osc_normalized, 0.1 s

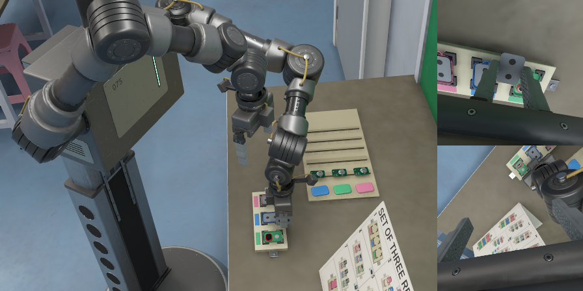R 457 8 421, 0 0 -100, 0 100 0, 110. L 466 105 51, 0 0 -100, 50 -86 0, 31. Camera 986 -834 1349, -44 59 -68, 85 52 -11

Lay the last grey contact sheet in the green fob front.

[0.000, 0.000, 0.000, 0.000, 0.000, 0.000, -1.00, -0.021, -0.075, -0.006, 0.000, 0.001, 0.007, 0.47]
